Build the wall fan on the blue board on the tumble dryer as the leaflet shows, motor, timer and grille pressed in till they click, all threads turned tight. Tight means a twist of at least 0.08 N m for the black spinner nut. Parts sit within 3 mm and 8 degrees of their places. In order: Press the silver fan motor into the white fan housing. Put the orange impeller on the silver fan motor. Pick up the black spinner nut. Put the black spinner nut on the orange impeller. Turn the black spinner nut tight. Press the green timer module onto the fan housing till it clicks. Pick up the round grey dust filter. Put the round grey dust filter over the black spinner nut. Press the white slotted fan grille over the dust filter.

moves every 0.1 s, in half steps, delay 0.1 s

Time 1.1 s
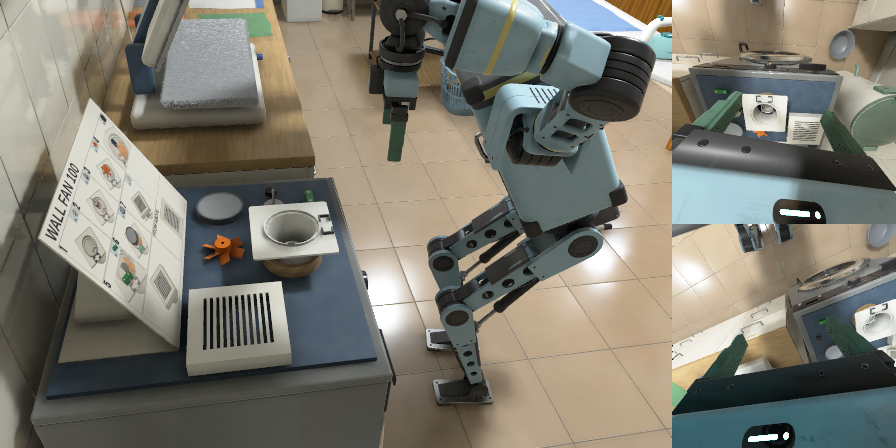C539 R535605545499600500501500400110e545583614 L527618452500600500500500400110e601581437

hold
R500494500e493506496 L500494500
R502480501e482508489 L502480501e497496489
R504464499e487490488 L502462501499500502500e494486484
R502450499499500502500e502466492 L502450499e495472488
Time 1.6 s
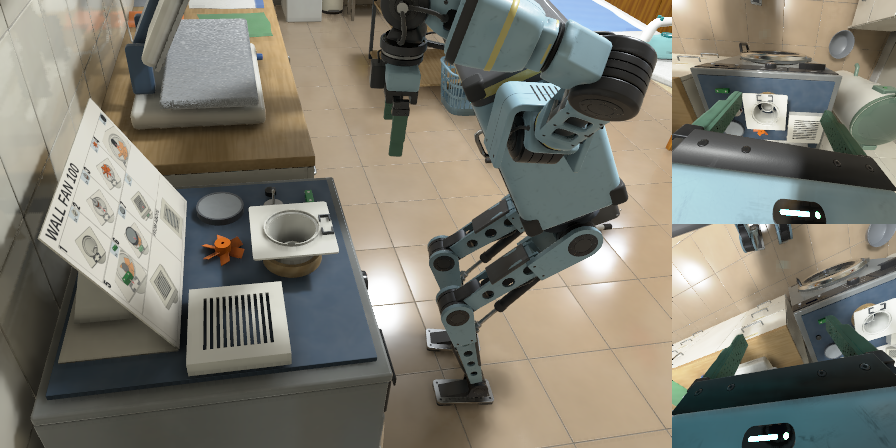C539 R536600545499600500500500400110e543583613 L528614452500600500500500400110e600579435

R502446501e510454494 L502448499e495464495
R502452501e511454497 L502452501e497462497
R500458500e509458498 L499456502e499462498
R498464499e506462500 L498462499e499462498
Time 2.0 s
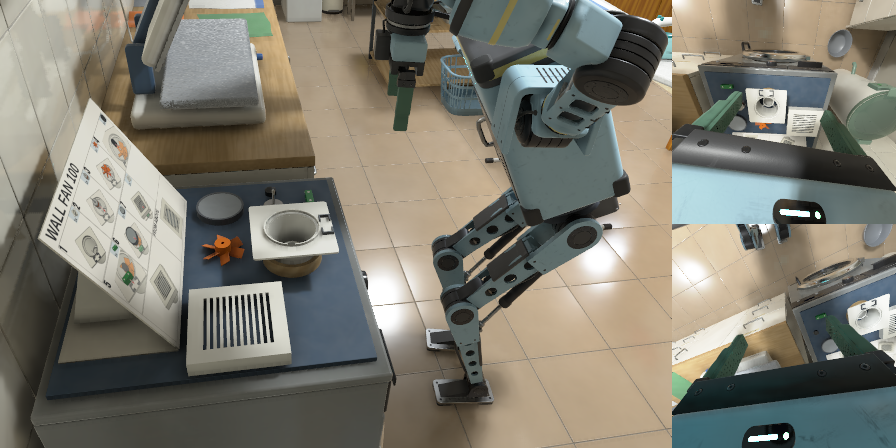C539 R536588546498600500501500400110e546573612 L528601452499600500500500400110e600571434

R496472499e504464501 L496472499e497464495
R496486501501500498500e499476504 L496488499501500498500e496476493
R496500501 L498500501
L498504501
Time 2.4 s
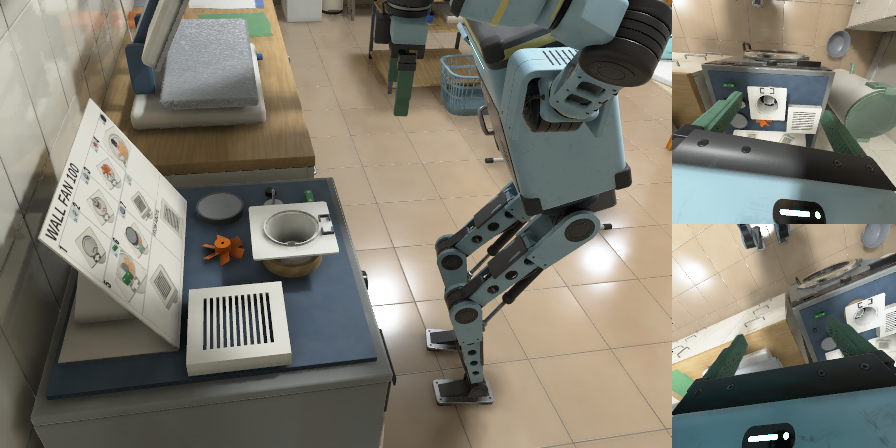C539 R535586545499600500501500400110e545568612 L527599452501600500500500400110e599565433

L500500500
hold
hold
B500501500
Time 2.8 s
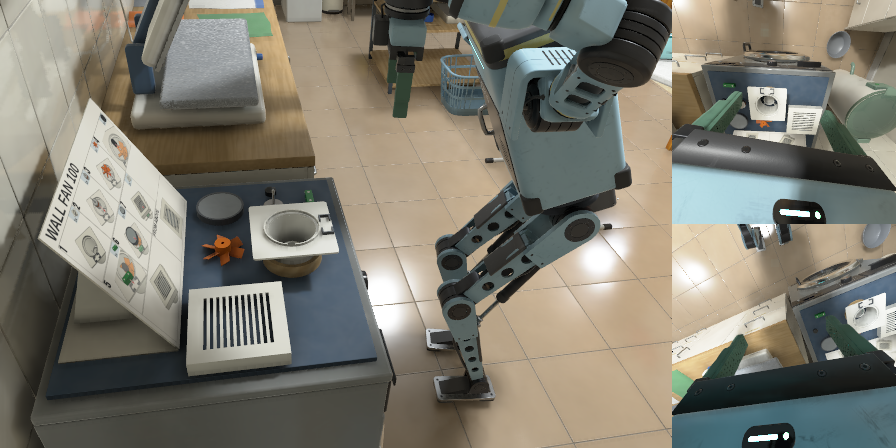C539 R535586546499600500501500400110e545568612 L527599452500600500500500400110e599566433

B502504501
B504508503
B505512504
B507515504
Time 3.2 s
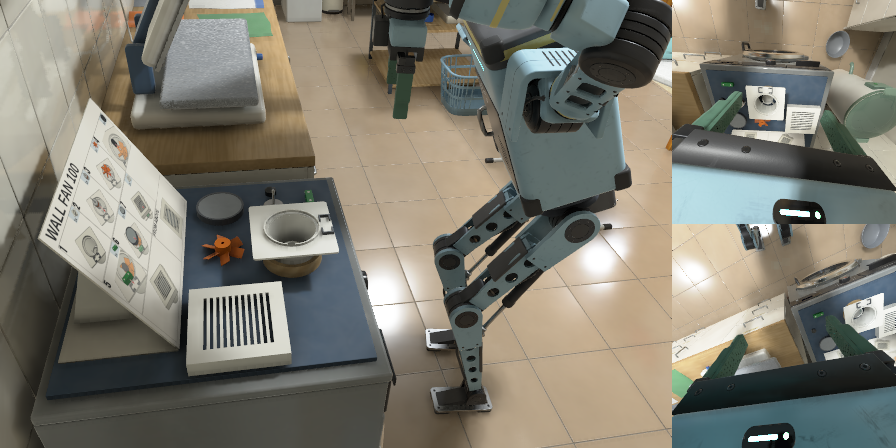C539 R534586542499600500501500400110e544568609 L527599448500600500501500400110e598566430

B509519505
B510522507
B511526508
B512528509
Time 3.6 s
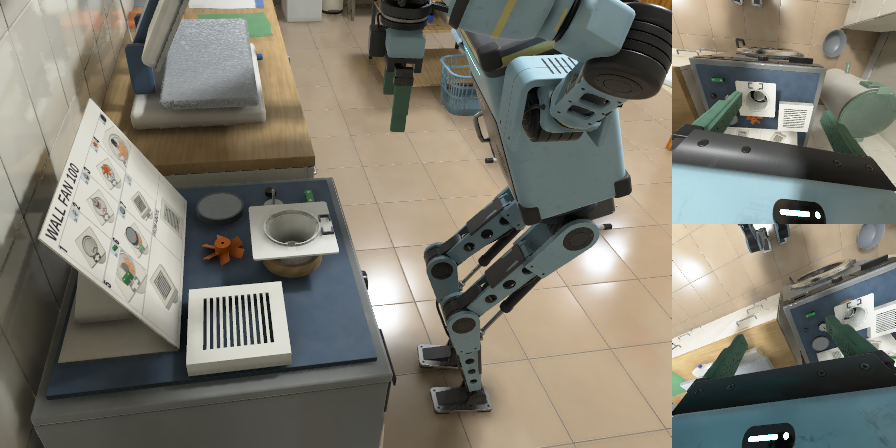C539 R530586531499600500503500400110e539568598 L525599437500600500503500400110e597566420

B513531509
B514533510
B516535510
B516536511
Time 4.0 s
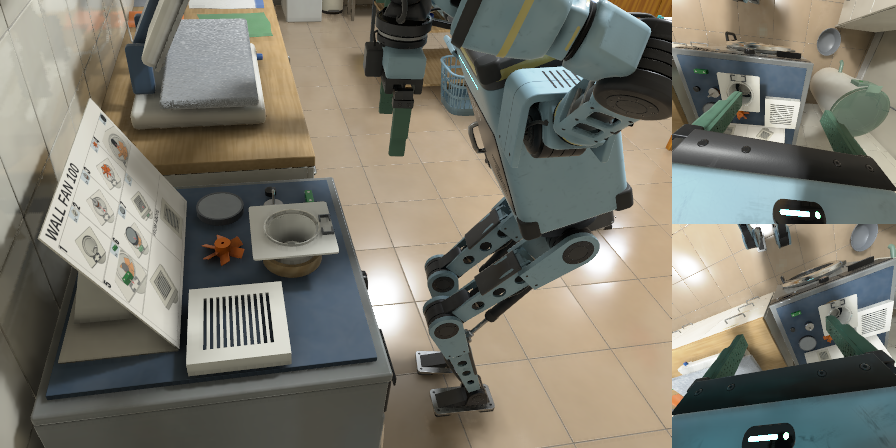C539 R525586513499600500506500400110e531568580 L522599419500600500506500400110e595566405

B516537511
B517538511
B517538511
B517538512
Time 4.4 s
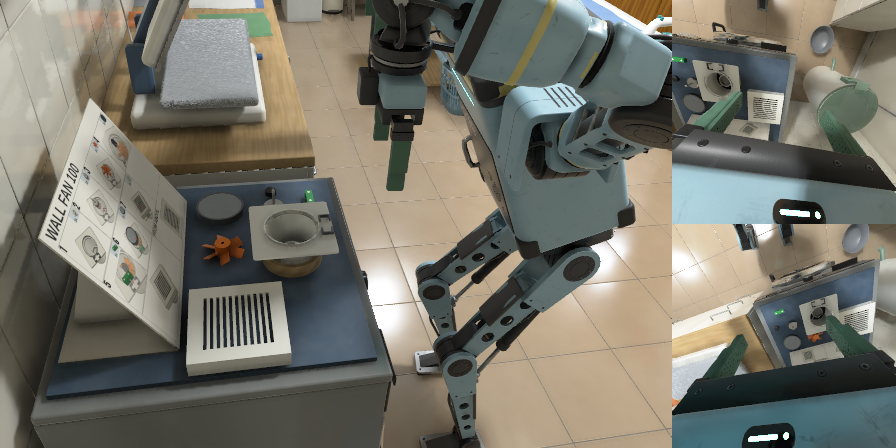C539 R518586490499600500510500401110e523568561 L520599397500600500510500400110e593566387

B516538512
B516537511
B515535510
B515533510
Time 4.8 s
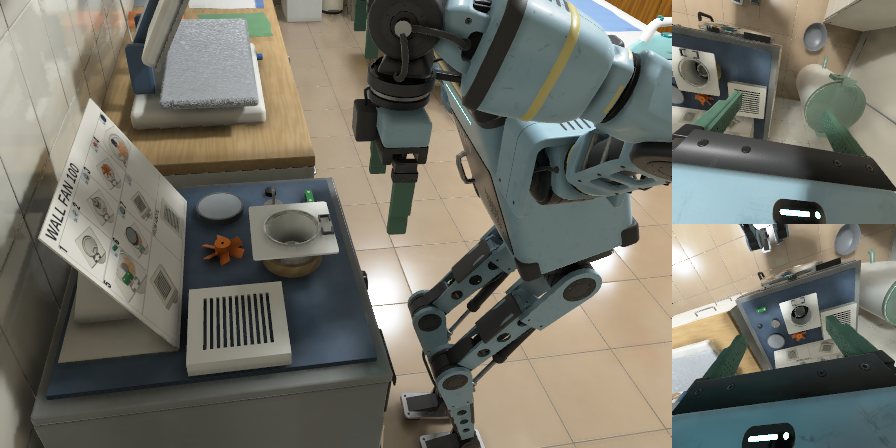C539 R514586473499600500513500401110e516568541 L518599379500600500513500401110e592566370

B514531510
B513529509
B512527508
B510523507
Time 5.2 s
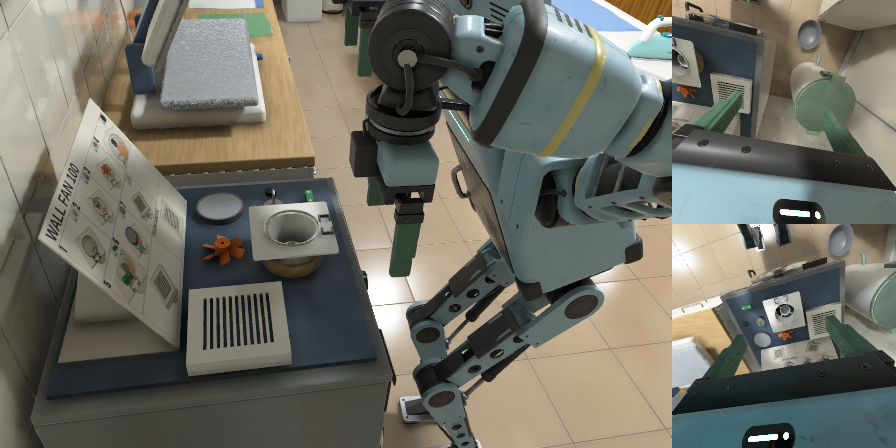C539 R511586455499600500516500401110e511568525 L518599361500600500516500401110e591566356

B509520506
B507517505
B506513504
B504509503
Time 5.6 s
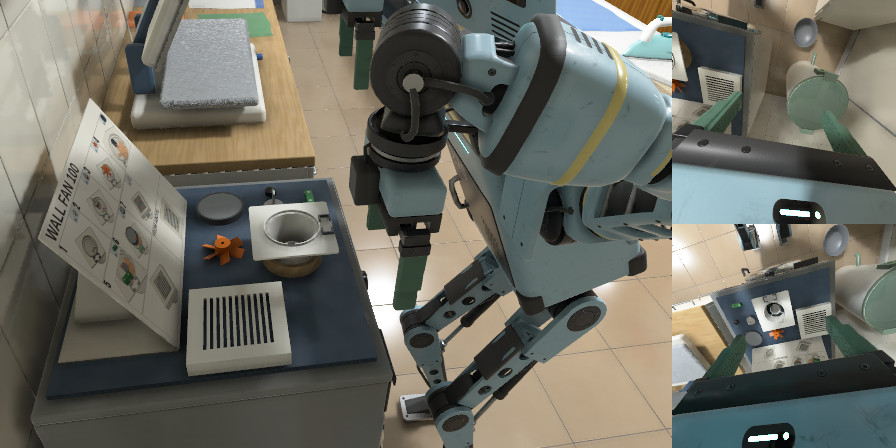C539 R509586447499600500518500402110e508568515 L517599353500600500517500401110e591566348

B503505502
hold
hold
hold
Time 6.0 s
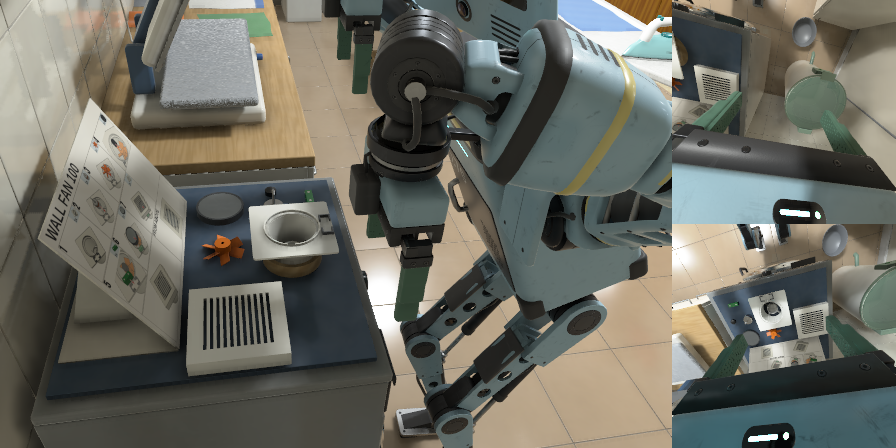C539 R509586446499600500518500402110e508568514 L517599352500600500517500402110e591566346

hold
hold
hold
hold
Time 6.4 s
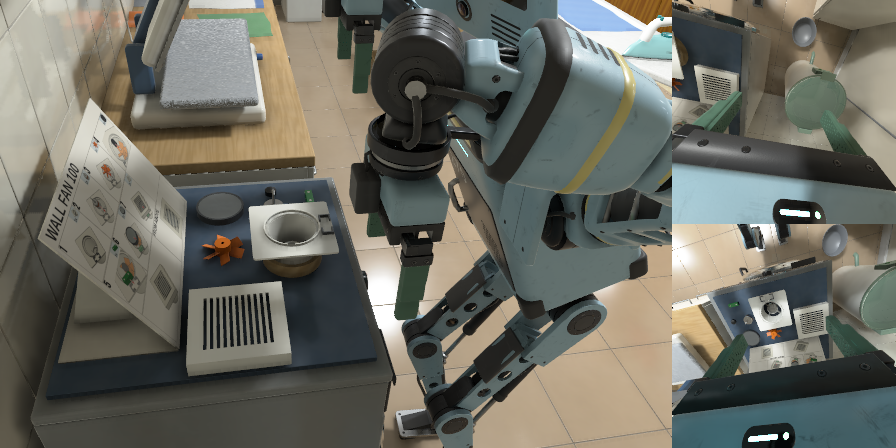C539 R509586446499600500518500402110e508568514 L517599352500600500517500402110e591566346

R493516510500506500460e496498518
R485536522500512500460e491498538
R475554534500520500463e479510552
R467570542500528500500e469526561
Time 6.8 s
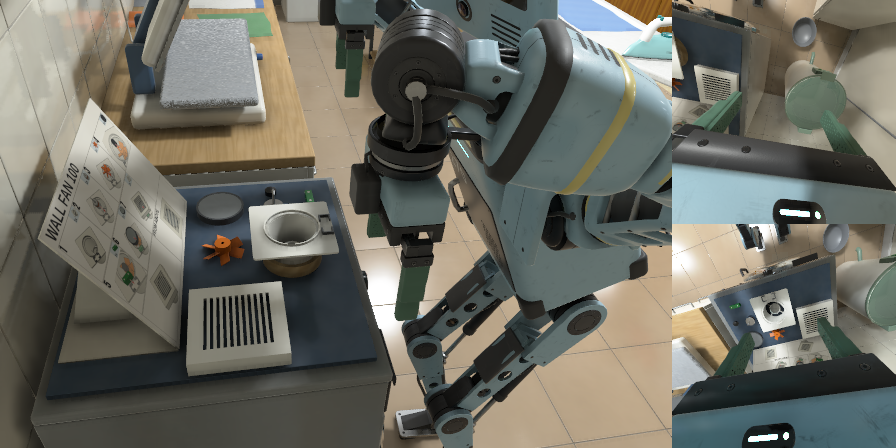C539 R505595451499600500506500400067e505569521 L517599352500600500517500402110e591566346

R462582548500532500500e466534566
R460588552500532500500e468540567
R462590553500532500500e473542567
R462590553501534498500e478542565
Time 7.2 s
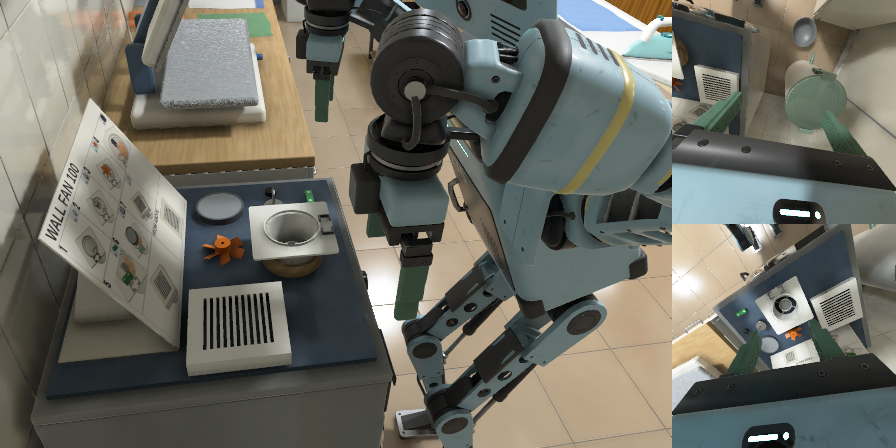C539 R496614462499600500481500402066e498577535 L517599352500600500517500402110e591566346

R460588552500534500500e482540560
R460588552500532500500e485542559
R462588553500532500500e489542559
R462588553500534500500
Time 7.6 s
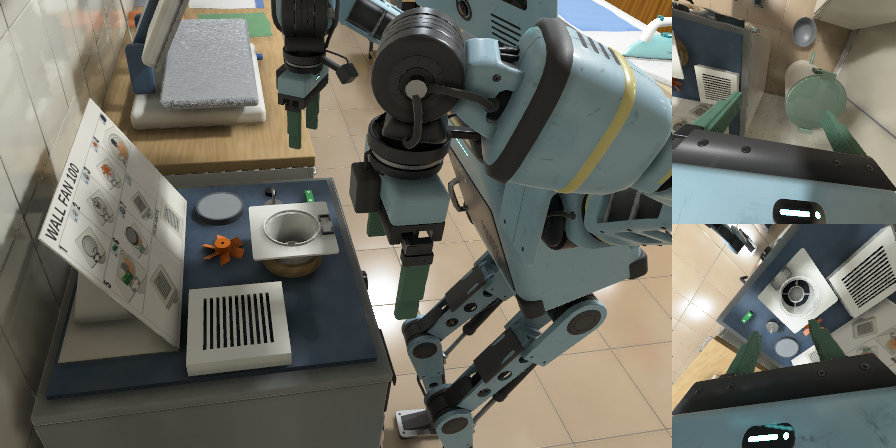C539 R487634474499600500457500410066e495586548 L517599352500600500517500402110e591566346

R460588552500534500500
R460588552500532500500
R461590554500532500500
R459588554500532500500
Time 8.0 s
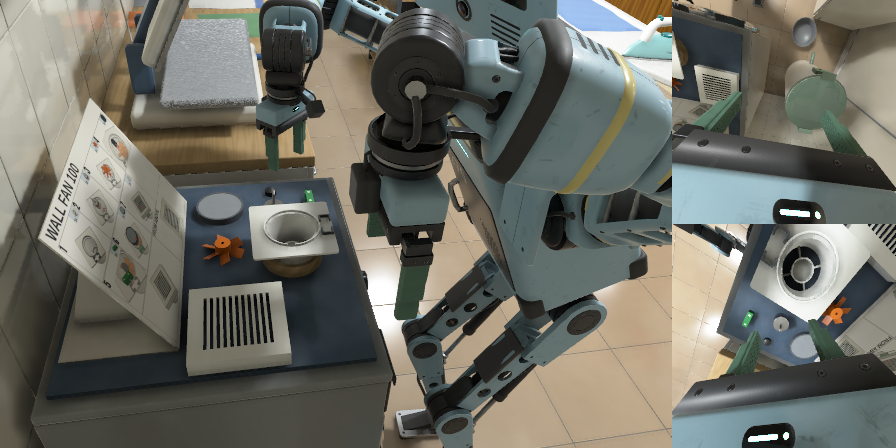C539 R478654486500600500436500423066e494597559 L517599352500600500517500402110e591566346

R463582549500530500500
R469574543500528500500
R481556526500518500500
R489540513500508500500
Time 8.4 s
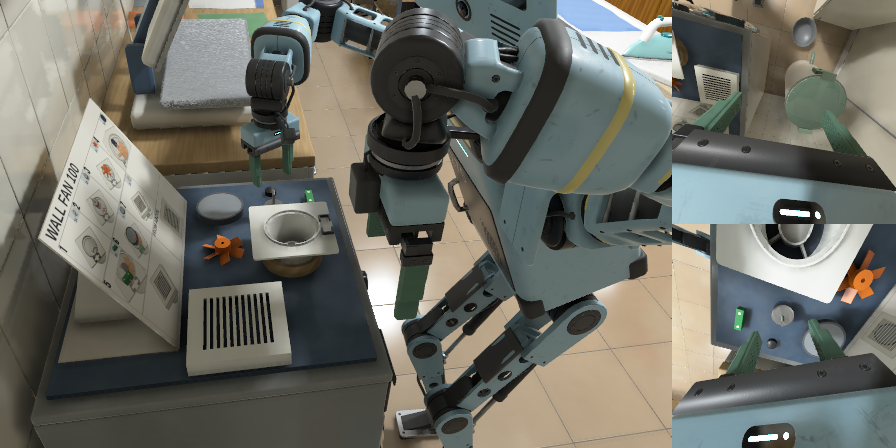C539 R472668493500600500424500435066e494606566 L517599353500600500517500402110e591566346

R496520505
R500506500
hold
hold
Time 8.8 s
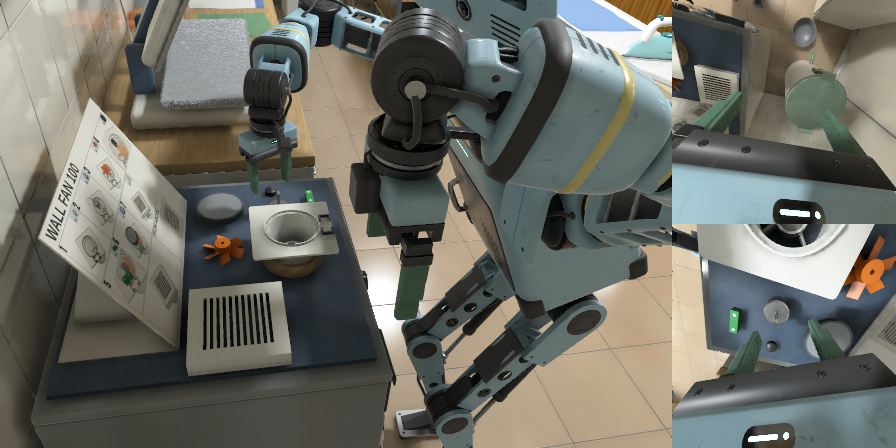C539 R472670493500600500423500436066e494607566 L517599352500600500517500402110e591566346

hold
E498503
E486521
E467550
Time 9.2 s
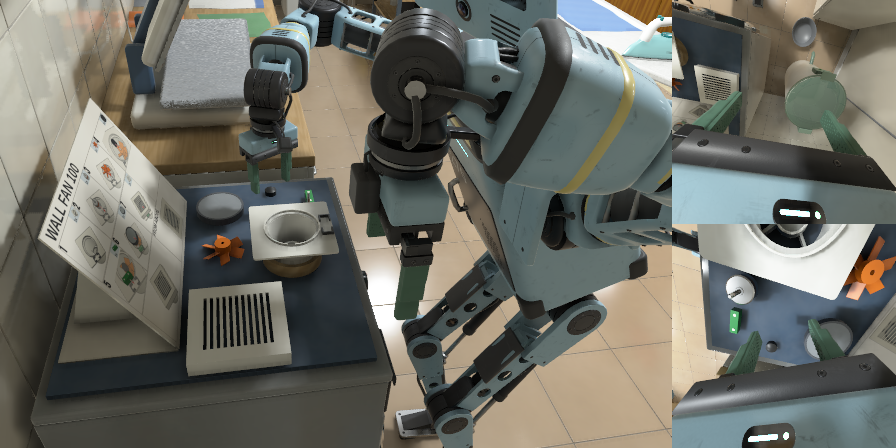C539 R472670493500600500423500436066e494607566 L517599352500600500517500402110e591566346

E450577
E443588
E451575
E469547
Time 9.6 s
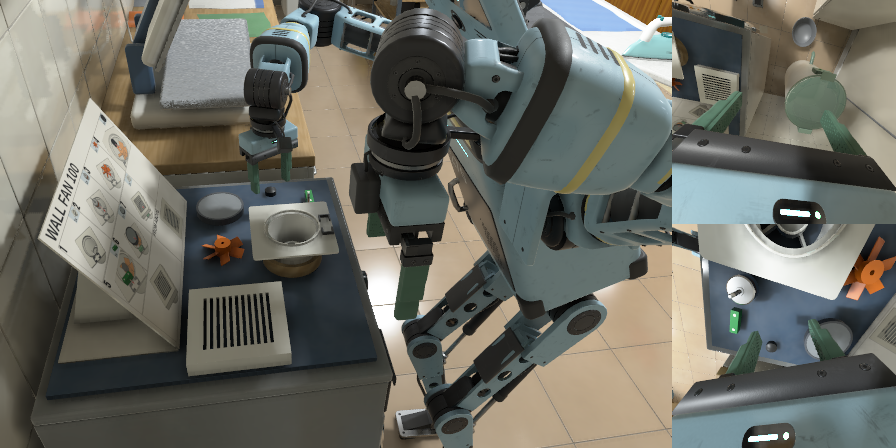C539 R472670493500600500423500436066e494607566 L517599352500600500517500402110e591566346

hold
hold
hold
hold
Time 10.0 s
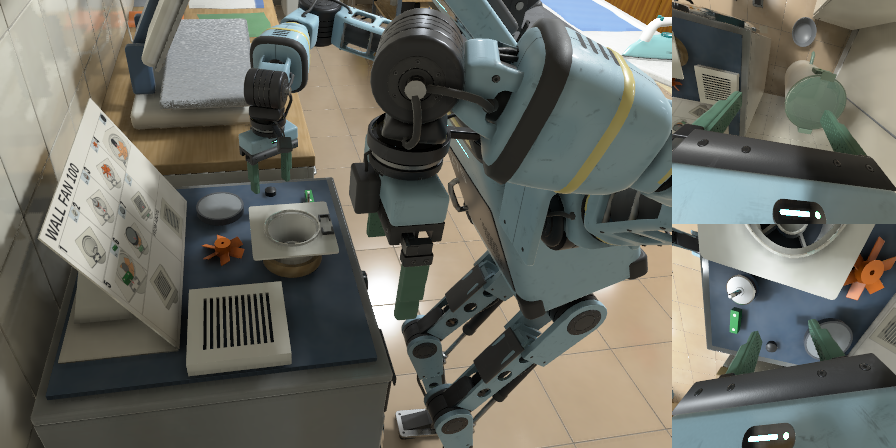C539 R472670493500600500423500436066e494607566 L517599352500600500517500402110e591566346

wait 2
R521500497500516500500
R543500495500534500500
R566498494500550500500
R578496492500560500500
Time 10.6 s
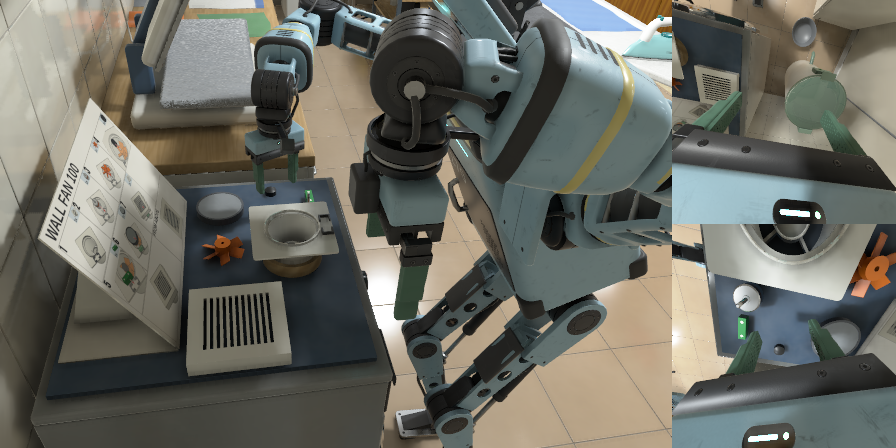C539 R481670492500600500411500455066e494607567 L517599352500600500517500402110e591566346

R566498492500552500500
R547500496500538500500e501488494
R525500498500520498500
hold
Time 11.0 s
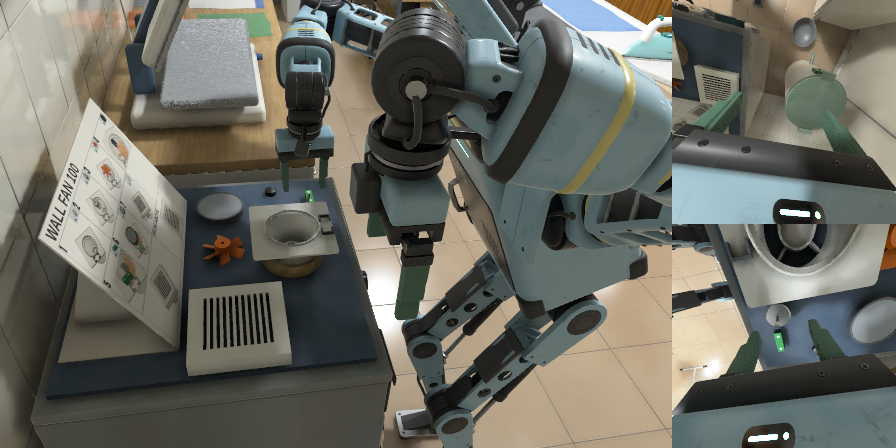C539 R491670491500600500402500483066e495604567 L517599352500600500517500402110e591566346

hold
hold
R500518500
R500536502
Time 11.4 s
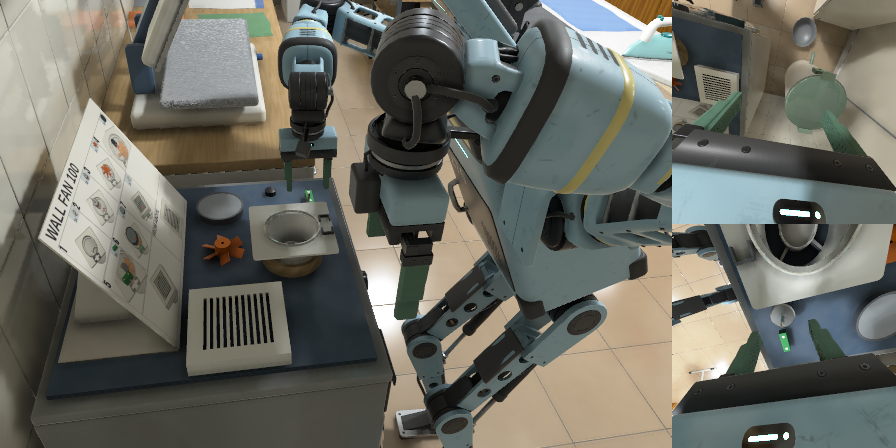C539 R491670491500600500401500483066e495605567 L517599352500600500517500402110e591566346

R502546502
R500546502
R500544500
R500538500
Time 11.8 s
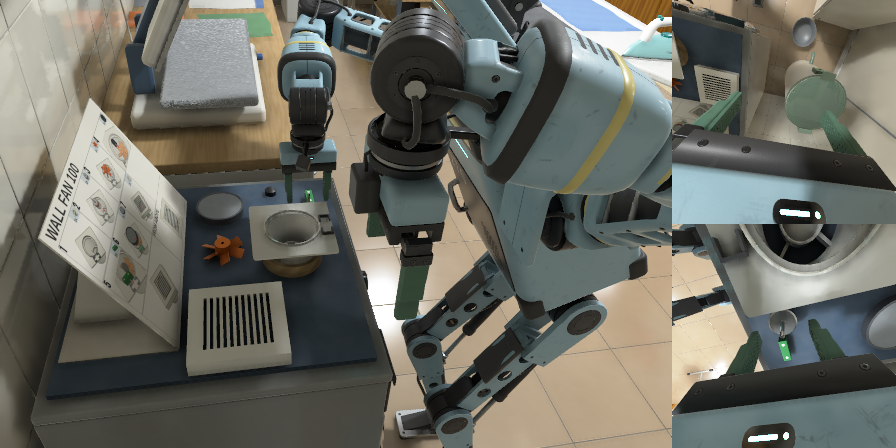C539 R491681492500600500402500483066e494611567 L517599352500600500517500402110e591566346

R500532500
R502528500
R502516500
R500506500500500500460
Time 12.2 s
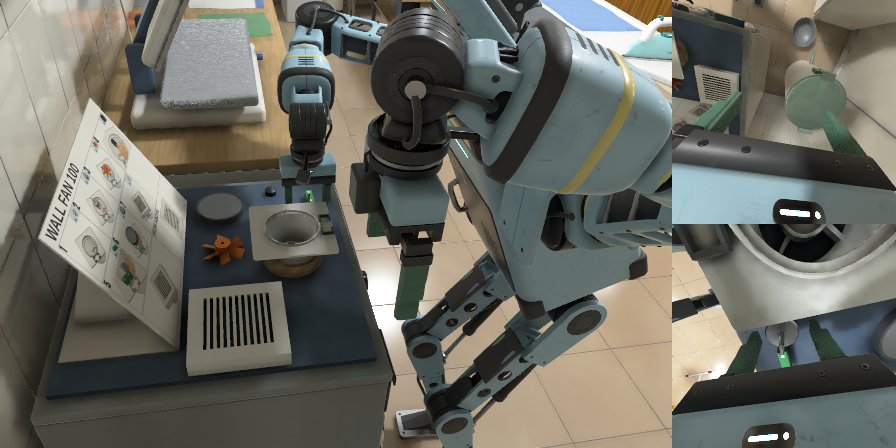C539 R491687492500600500401500483066e493614566 L517599352500600500517500402110e591566346

R500500500500500500460
R500500500500500500460
R500500500500500500460
R500500500500500502490
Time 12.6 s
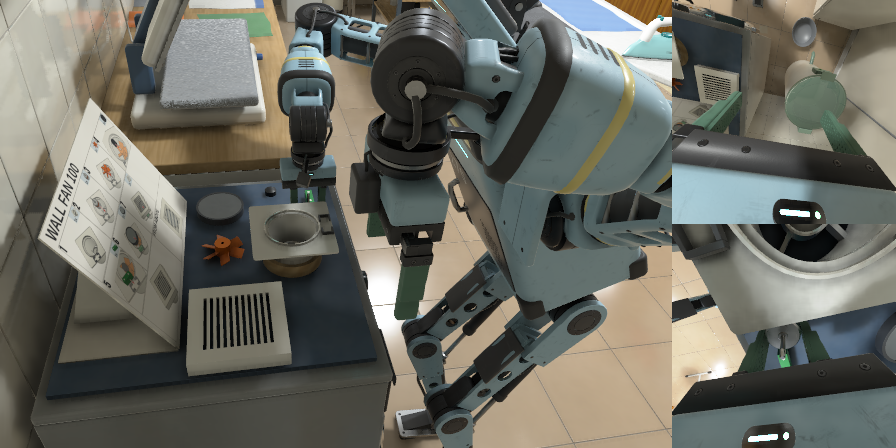C539 R492687492500600500401500483043e493614566 L517599352500600500517500402110e591566346

R500500500500500500490
R500496500500500500490e500490498
R500480500
R500458500
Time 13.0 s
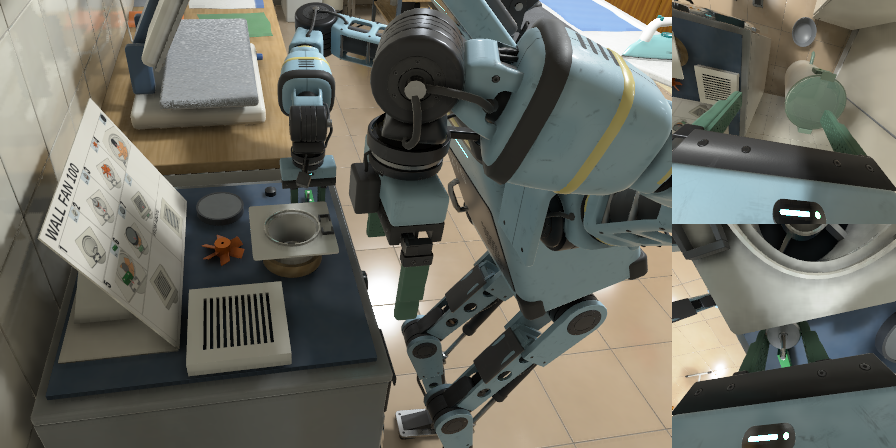C539 R492686492500600500401500483043e493612566 L517599352500600500517500402110e591566346

R498434500
R497414495
R494408477
R490420452e489454454
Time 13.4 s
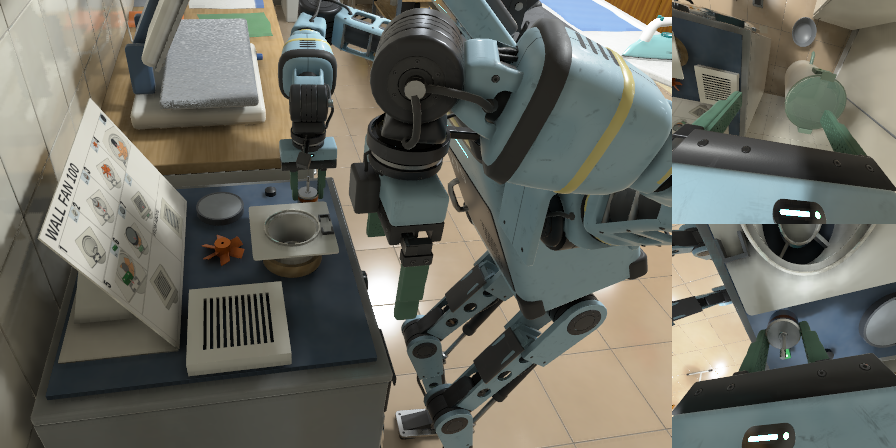C539 R491671491500600500401500483043e494604566 L517599353500600500517500402110e591566346

R482452422e480468424
R475482403e473488404
R477500405e477498405
R480500414
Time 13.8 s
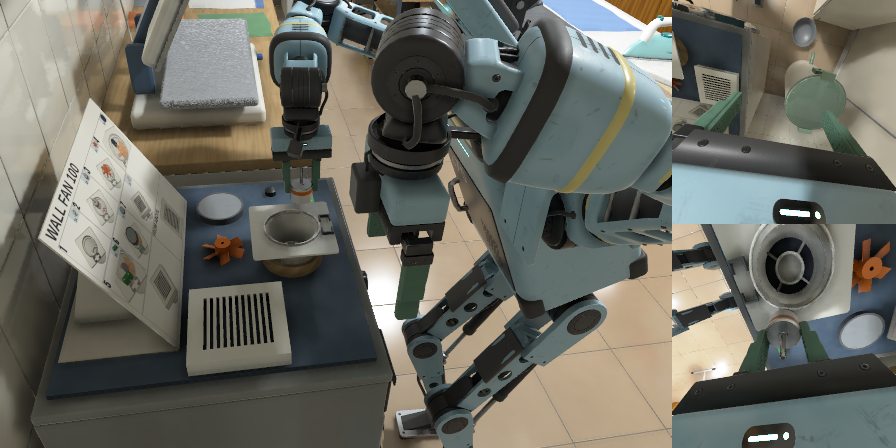C539 R487662474500600501401500483043e490600547 L517599352501600500517500402110e591566346

R486500437
R491500458
R493500479
hold
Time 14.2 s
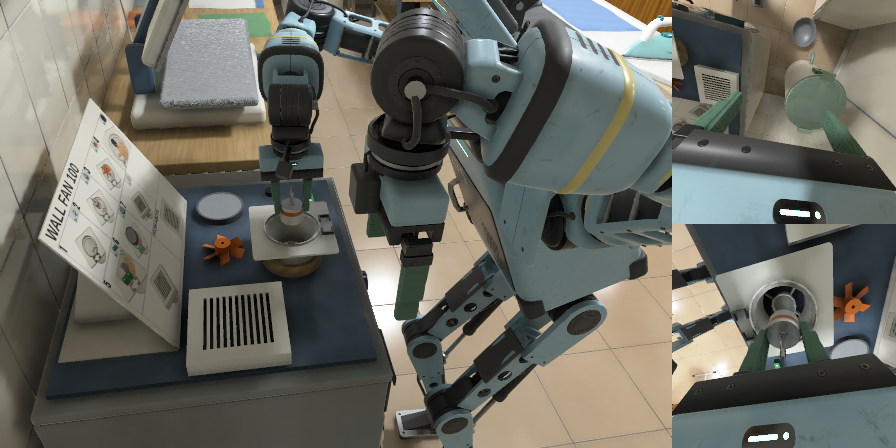C539 R484662461500600500401500483043e489601537 L517599352500600500517500402110e591566346

hold
hold
R501520504
R501542508
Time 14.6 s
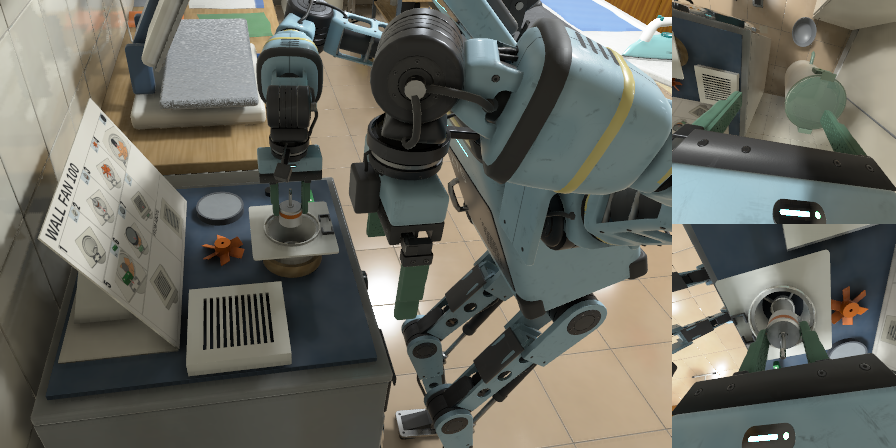C539 R484664461500600500401500483043e488602537 L517599352500600500517500402110e591566346

R501558508
R501562504
R502556502
R500542500
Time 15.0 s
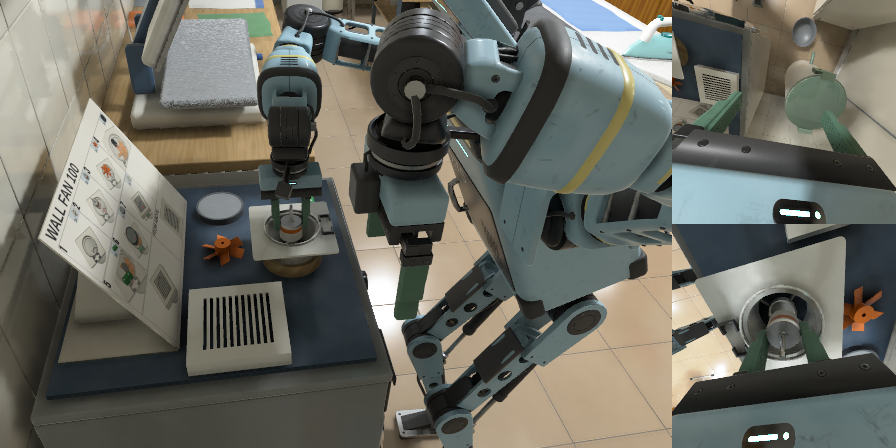C539 R484676462500600500401500483043e487609538 L517599352500600500517500402110e591566346

R500522500
R500508500
hold
hold
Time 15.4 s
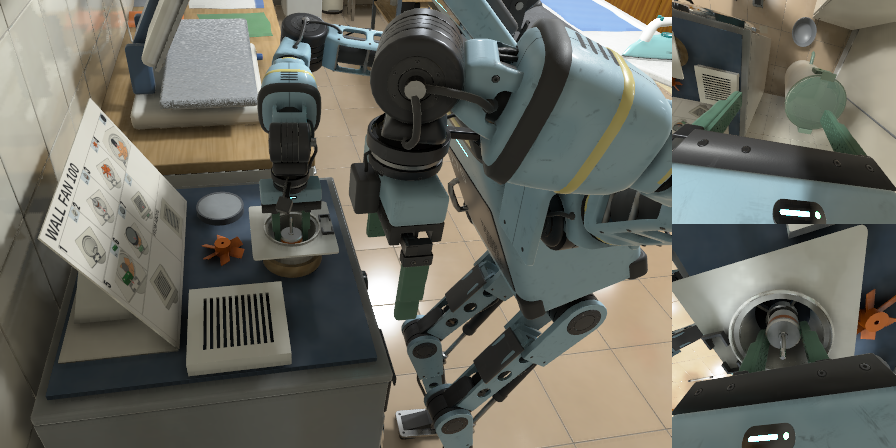C539 R484680462500600500401500483043e487611537 L517599352500600500517500402110e591566346

hold
R500502500
R500506500
R500510500
R500510500e500498498
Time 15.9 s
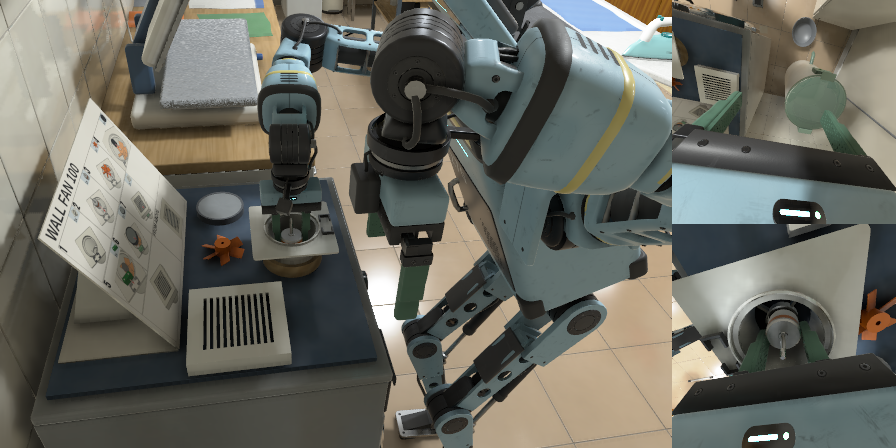C539 R484682462500600500401500483043e487611537 L517599352500600500517500402110e591566346

R500510500
R500514502
R498516502
R498510500
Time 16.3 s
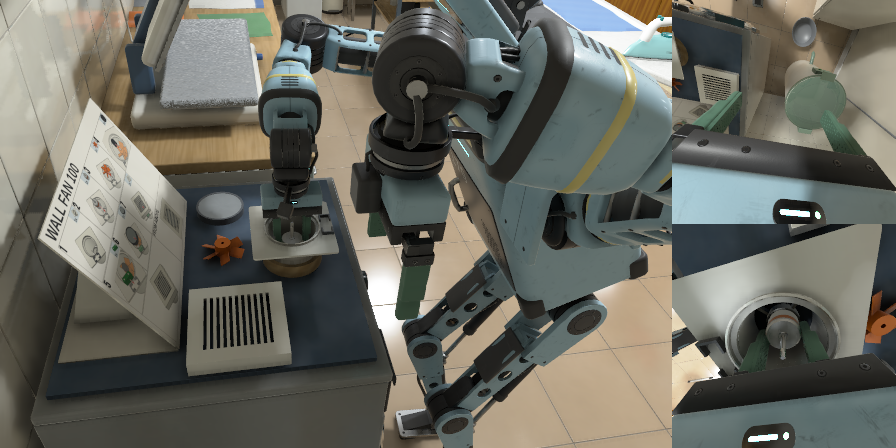C539 R484684462500600500401500483043e487612537 L517599352500600500517500402110e591566346

R500508500
R500510500
R500510500
R500514500
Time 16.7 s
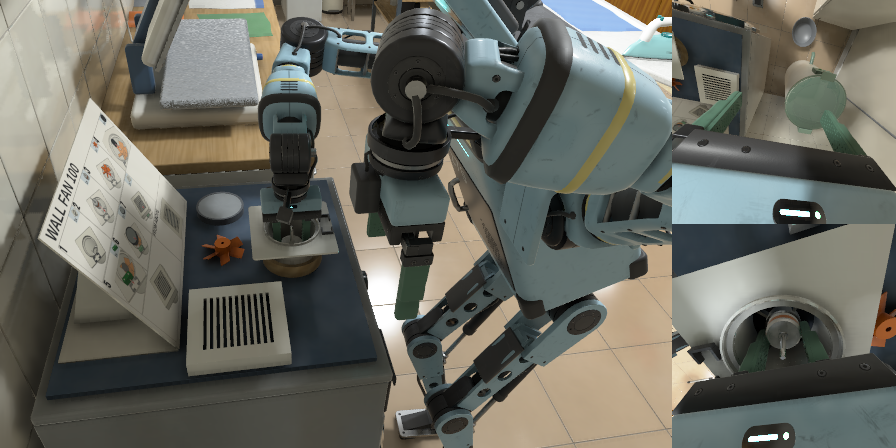C539 R484685462500600500401500483043e487613537 L518599352500600500517500402110e591566346

R500520500
R500524500
R498498500
hold
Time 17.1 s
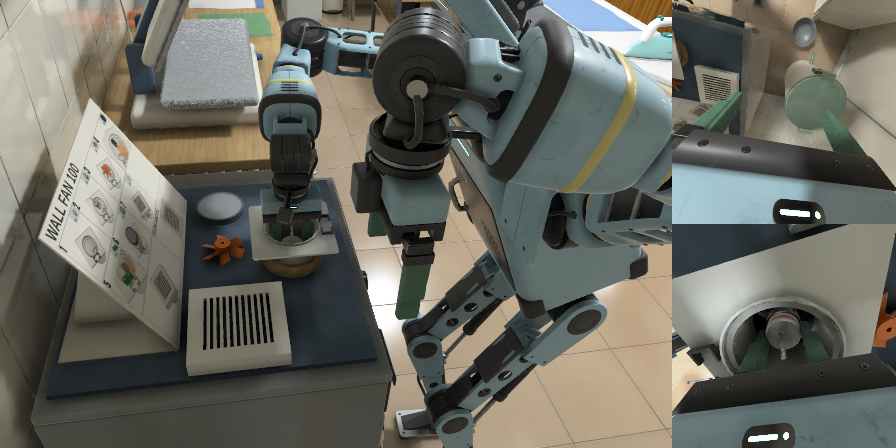C539 R484686462500600500401500483043e487613537 L518599353500600500517500402110e591566346

hold
hold
hold
hold
